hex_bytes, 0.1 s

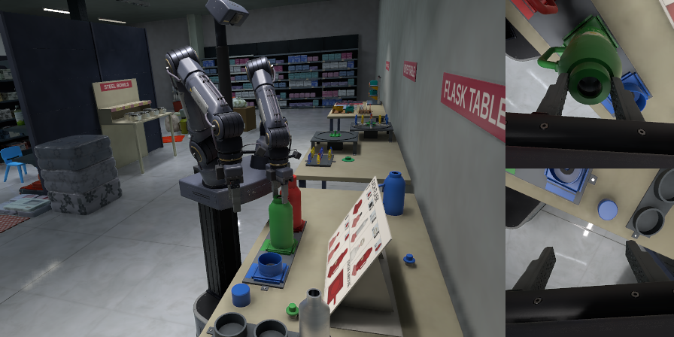R -77 382 898, 0 100 0, 20 0 -98, 84. L 70 477 1131, 0 100 1, 50 1 -87, 49. Base. Camera 690, -2 30 95, 100 6 0

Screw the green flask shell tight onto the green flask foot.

8008008008008008003BF800800800800808ABC9B9800800800
